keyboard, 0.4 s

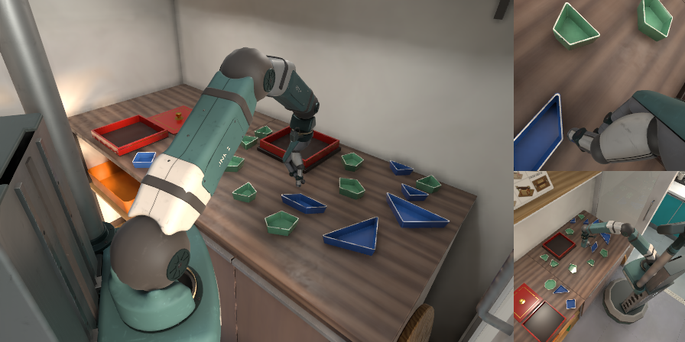R 155 589 833, 44 80 -41, -58 60 54, 0, tips 46 45 119, 21 47 121, 5 41 64. Base. Camera 640, 1 56 83, 100 -1 0

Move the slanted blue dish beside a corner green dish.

> d20 f13 s38 e6
